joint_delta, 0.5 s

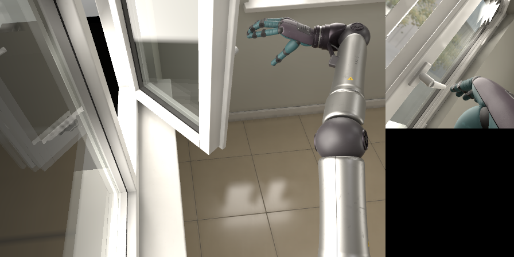R joints 101 65 -34 28 -66 -96 91, 63 -693 1450, 68 -25 -69, 65 -25 72, 96, tips 19 -10 124, 21 107 124, 4 107 125, -13 107 122, -28 104 102. Torso joints 941. Camera 333 60 2074, -5 -61 -79, -99 10 -2

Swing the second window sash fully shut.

R500500500500500500500435t540611452i505536474m500545478r495537477l488519483
